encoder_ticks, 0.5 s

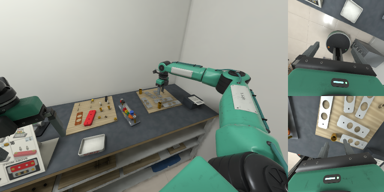R joints 110 64 -111 80 99 -86 -3, 632 -523 160, 5 2 -100, 31 -95 0, 48. L joints 117 39 -83 120 -60 99 -95, 411 122 317, 0 0 -100, 0 -100 0, 110. Torso joints 552. Base. Head -32 33. Camera 130 -49 563, 71 -44 -55, -53 -85 0
3303,2775,789,2962,3176,1071,2014,48,3376,2487,1101,3416,1365,3174,970,110,552,0,0,2048,1683,2424

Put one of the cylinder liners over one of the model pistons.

3245,2783,786,3005,3159,1105,1959,48,3376,2487,1101,3416,1365,3173,970,110,552,0,0,2048,1683,2424
